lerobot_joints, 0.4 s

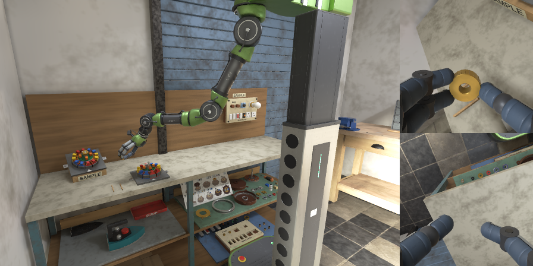R joints 43 -7 138 -35 -106 -137, 268 -477 319, 0 0 -100, 24 97 0, 66, tips 0 -21 146, 12 104 128, -12 21 147. L joints 48 19 67 5 -58 72, 448 731 136, -6 77 -64, 65 -45 -61, 22, tips 0 20 145, 12 -20 146, -12 -18 146. Torso joints 801. Base. Camera -700 905 519, 85 -48 -23, -49 -87 -1
{"right_j1.pos": 43.1, "right_j2.pos": -6.7, "right_j3.pos": 137.7, "right_j4.pos": -35.4, "right_j5.pos": -105.6, "right_j6.pos": -136.5, "right_grip.pos": 53, "right_thumb_x.pos": 0.0, "right_thumb_y.pos": -21.2, "right_thumb_z.pos": 145.6, "right_index_x.pos": 11.5, "right_index_y.pos": 103.7, "right_index_z.pos": 128.1, "right_middle_x.pos": -11.5, "right_middle_y.pos": 21.0, "right_middle_z.pos": 147.0, "left_j1.pos": 47.9, "left_j2.pos": 19.2, "left_j3.pos": 67.0, "left_j4.pos": 5.1, "left_j5.pos": -58.0, "left_j6.pos": 72.3, "left_grip.pos": 18, "left_thumb_x.pos": 0.0, "left_thumb_y.pos": 20.1, "left_thumb_z.pos": 144.6, "left_index_x.pos": 11.5, "left_index_y.pos": -20.1, "left_index_z.pos": 146.1, "left_middle_x.pos": -11.5, "left_middle_y.pos": -18.5, "left_middle_z.pos": 146.2, "t1.pos": 801.5, "forward.pos": 0.0, "left.pos": 0.0, "turn_left.pos": 0.0}

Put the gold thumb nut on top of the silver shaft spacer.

{"right_j1.pos": 43.1, "right_j2.pos": -6.7, "right_j3.pos": 137.7, "right_j4.pos": -35.3, "right_j5.pos": -105.6, "right_j6.pos": -136.6, "right_grip.pos": 52, "right_thumb_x.pos": 0.0, "right_thumb_y.pos": -21.4, "right_thumb_z.pos": 145.8, "right_index_x.pos": 11.5, "right_index_y.pos": 104.0, "right_index_z.pos": 128.4, "right_middle_x.pos": -11.5, "right_middle_y.pos": 20.9, "right_middle_z.pos": 147.0, "left_j1.pos": 48.9, "left_j2.pos": 16.5, "left_j3.pos": 76.4, "left_j4.pos": 10.8, "left_j5.pos": -58.4, "left_j6.pos": 119.2, "left_grip.pos": 6, "left_thumb_x.pos": 0.0, "left_thumb_y.pos": 15.5, "left_thumb_z.pos": 143.3, "left_index_x.pos": 11.5, "left_index_y.pos": -14.6, "left_index_z.pos": 144.4, "left_middle_x.pos": -11.5, "left_middle_y.pos": -15.2, "left_middle_z.pos": 145.3, "t1.pos": 801.5, "forward.pos": 0.1, "left.pos": -0.2, "turn_left.pos": 0.0}
